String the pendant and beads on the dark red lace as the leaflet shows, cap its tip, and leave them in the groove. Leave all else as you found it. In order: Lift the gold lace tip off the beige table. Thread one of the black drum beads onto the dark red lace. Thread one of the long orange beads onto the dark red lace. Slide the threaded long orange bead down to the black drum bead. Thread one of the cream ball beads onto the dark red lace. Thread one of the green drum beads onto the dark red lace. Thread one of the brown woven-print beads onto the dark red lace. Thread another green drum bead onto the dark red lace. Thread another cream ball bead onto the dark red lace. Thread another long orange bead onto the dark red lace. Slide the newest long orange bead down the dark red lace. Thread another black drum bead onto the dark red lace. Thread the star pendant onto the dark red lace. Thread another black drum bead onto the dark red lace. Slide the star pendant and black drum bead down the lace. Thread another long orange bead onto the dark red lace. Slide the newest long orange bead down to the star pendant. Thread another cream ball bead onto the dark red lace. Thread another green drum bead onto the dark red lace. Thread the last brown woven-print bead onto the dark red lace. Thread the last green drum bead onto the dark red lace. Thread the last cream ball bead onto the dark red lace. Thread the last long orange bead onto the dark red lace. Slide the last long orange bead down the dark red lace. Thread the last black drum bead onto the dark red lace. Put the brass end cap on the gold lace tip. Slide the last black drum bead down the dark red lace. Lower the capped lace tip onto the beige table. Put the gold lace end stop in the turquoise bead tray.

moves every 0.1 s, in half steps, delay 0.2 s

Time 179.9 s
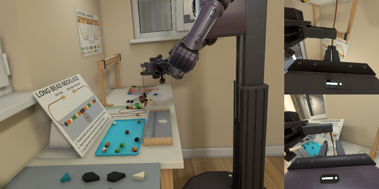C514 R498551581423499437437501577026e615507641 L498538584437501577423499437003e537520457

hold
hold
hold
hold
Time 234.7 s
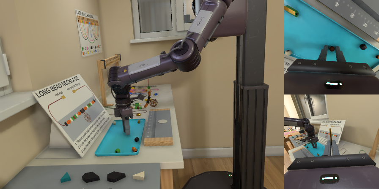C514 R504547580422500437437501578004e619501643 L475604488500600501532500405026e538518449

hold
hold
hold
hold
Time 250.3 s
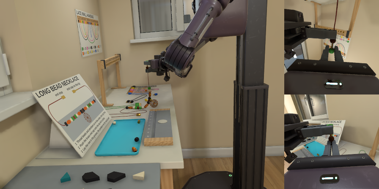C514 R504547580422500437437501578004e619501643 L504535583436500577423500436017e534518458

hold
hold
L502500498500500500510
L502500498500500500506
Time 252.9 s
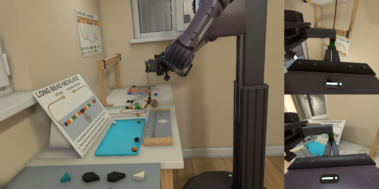C514 R504547580422500437437501578004e619501643 L504535583437502577423498437003e534518458

hold
R502500498500500500497
R502508498502500498500
R500522498506500495500
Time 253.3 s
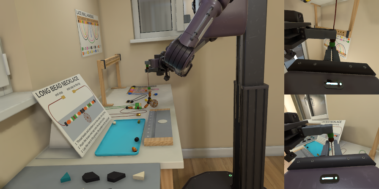C514 R504547580422500437437501578013e619501643 L504535583437502577423498437003e534518458

R498548500509500489500e491514495
R496570500512500483500e485520493
R507572509514500483500e486508501
R520558522513500487514e495492507
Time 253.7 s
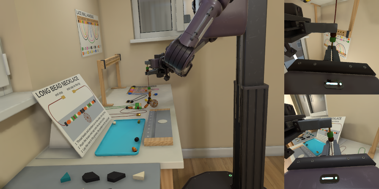C514 R503553580423506437437501578011e618502643 L504535583437502577423498437003e534518458

R539534530507498491500e509476511
R552510535
R547498530502500500500
R532498519
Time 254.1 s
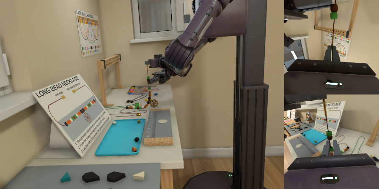C514 R507565585424519438437502577015e618501644 L504535583437502577423498437003e534518458

R515498509 L500498496
hold
hold
hold
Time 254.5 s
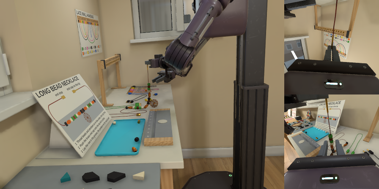C514 R515565590424520438437501577025e621495646 L504535583437502577423498437003e534518457

hold
hold
R502490496498500502500
R500478496496500504500
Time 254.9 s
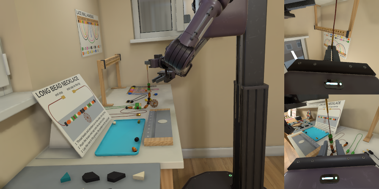C514 R514565590424520438437501577025e621495646 L504535583437502577423498437003e534518457

R497458492493502509500
R495442488489502513500
R488430481486500517500
R477428474486500517500
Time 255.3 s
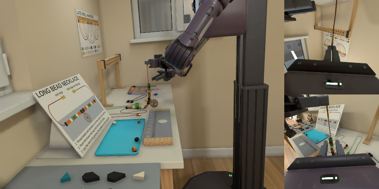C514 R514560589423515438437501578025e622494646 L504535583437502577423498437003e534518457

R467452467491500511500
R462480465496500504500
R469494471
R482498482
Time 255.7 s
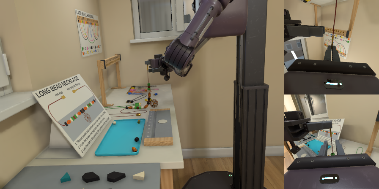C514 R509547584422501437437502578025e622496645 L504534583437502577423498437003e534518457

R495498490
hold
hold
R502500500500500500475
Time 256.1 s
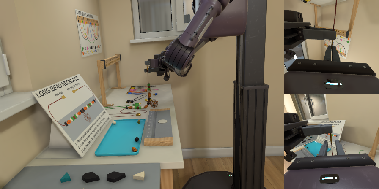C514 R504547580422500437437502578025e619501643 L504535583437502577423498437003e534518457

hold
hold
R502498498
hold
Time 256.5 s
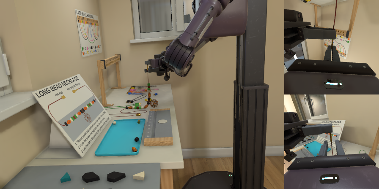C514 R504547580422500437437502578025e619501643 L504534583437502577423498437003e534518457

hold
hold
hold
L502498498500500500510
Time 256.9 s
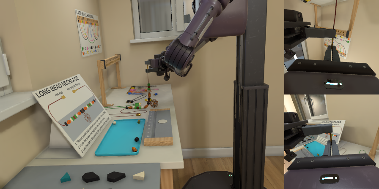C514 R504547580422500437437502578003e619501643 L504534583437502577423498437003e534518457

L502498498500500500509
hold
hold
L504500498502500500508
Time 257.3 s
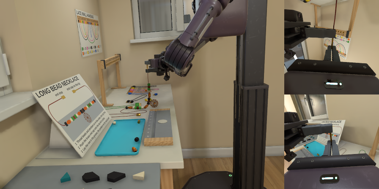C514 R504547580422500437437502578003e619501643 L504534583437502577423498437006e534517457

L507500491500498498500
L512500483498496496500
L517504468497494490500
L520510456496490482500e510500475
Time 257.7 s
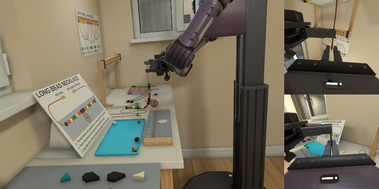C514 R504547580422500437437502578004e619501643 L505535582436503577423499436012e534518457

L501524450494486476500
L473542448489482469500
L453554446488478461500
L444562443486476457500
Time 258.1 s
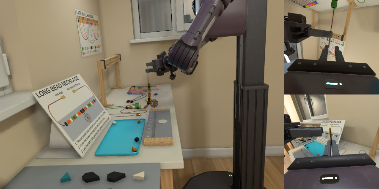C514 R504547580422500437437502578004e619501643 L507538574432514572428505431021e536518452

R504494498 L442566439486476455500
R508486497 L444566437486474455500
R510482495 L446564437486474455500
R510480495500500502500 L446562437486474455500
